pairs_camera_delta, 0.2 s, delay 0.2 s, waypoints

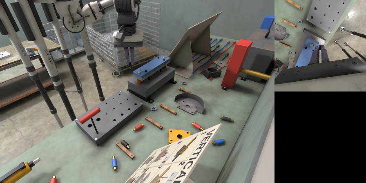R -30 -129 658, 5 78 62, -100 2 5, 9. Base. Camera 1343, -5 -78 -62

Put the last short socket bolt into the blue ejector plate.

position x=+27 y=-15 z=+19 rotation rx=-1.1 ry=-11.2 rz=-9.0 grip=-8 | base forward=+1 left=+0 turn_left=+0.0
